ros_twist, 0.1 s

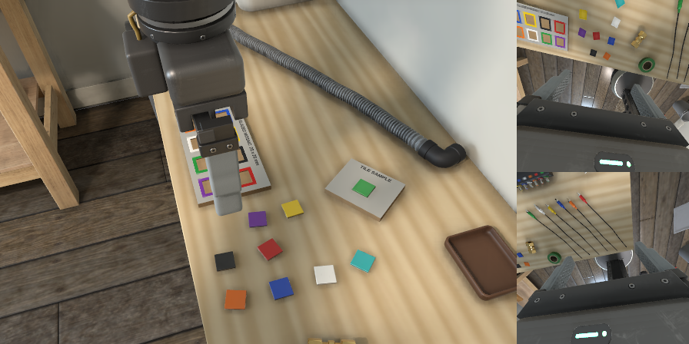R 498 24 264, 0 0 -100, 0 -100 0, 110. L 400 491 249, 0 0 -100, 0 -100 0, 110. Camera 374 209 526, 15 65 -74, 96 -28 -5

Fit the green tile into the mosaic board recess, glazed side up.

right_twist: {linear: {x: 0.000, y: 0.000, z: -0.040}, angular: {x: 0.00, y: 0.00, z: 0.00}}
right_gripper: {position: 0.110}
left_twist: {linear: {x: 0.000, y: 0.000, z: -0.050}, angular: {x: 0.00, y: 0.00, z: 0.00}}
left_gripper: {position: 0.110}
